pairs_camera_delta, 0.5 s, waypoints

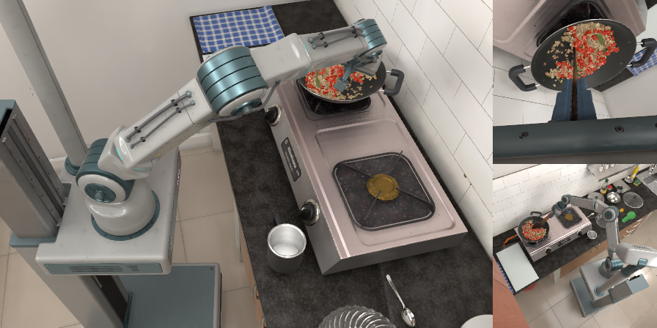R 267 -249 1164, 9 4 100, -91 -39 10, 5. Base. Camera 1100, -1 -61 -79

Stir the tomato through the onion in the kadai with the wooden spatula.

position x=-20 y=-17 z=-9 rotation rx=-0.7 ry=+0.6 rz=-1.1 grip=-5 | base forward=+0 left=+0 turn_left=+0.0
